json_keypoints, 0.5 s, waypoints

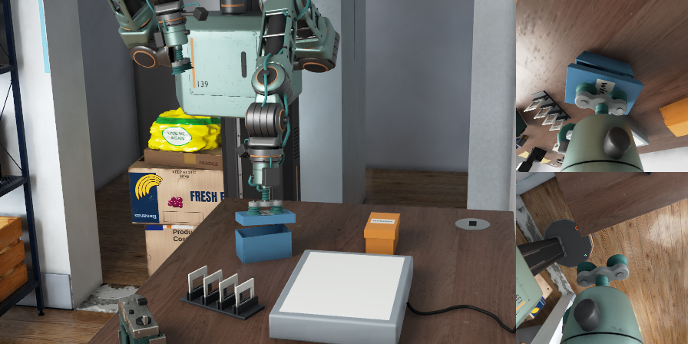R 457 46 1071, -2 15 -99, 100 4 -2, 40. L 670 323 822, 16 3 -99, -61 79 -8, 0. Camera 2211 938 1386, -89 -36 -28, -37 93 -3
{"right": {"points": [459.7, 27.8, 1189.2, 426.9, 45.0, 1071.2, 486.8, 47.4, 1070.1]}, "left": {"points": [650.0, 319.7, 940.4, 663.7, 331.1, 821.3, 675.9, 315.3, 822.9]}}

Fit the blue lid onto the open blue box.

{"right": {"points": [459.9, 28.0, 1189.2, 427.2, 45.2, 1071.2, 487.1, 47.6, 1070.1]}, "left": {"points": [643.6, 314.8, 928.5, 658.8, 326.5, 809.6, 670.9, 310.6, 811.3]}}
